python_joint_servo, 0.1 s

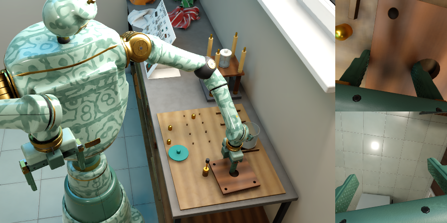R joints 132 35 -106 93 -99 119 -165, 430 -180 577, 1 -1 -100, 0 100 -1, 110. L joints 27 63 -62 67 93 -60 -89, 333 535 33, 0 0 -100, 96 -27 0, 64. Torso joints 489. Base. Camera 1001 -246 1314, -59 39 -70, 53 85 3
right.servo_j([2.299, 0.616, -1.851, 1.630, -1.720, 2.073, -2.881])
right.gripper.move(0.110)
left.servo_j([0.473, 1.105, -1.082, 1.165, 1.629, -1.041, -1.547])
left.gripper.move(0.064)
torso.move(0.489)
base.move(0.000, 0.000, 0.000)

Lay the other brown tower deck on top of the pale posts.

right.servo_j([2.299, 0.618, -1.851, 1.631, -1.720, 2.073, -2.880])
left.servo_j([0.487, 1.222, -1.068, 1.332, 1.659, -1.106, -1.457])
left.gripper.move(0.052)
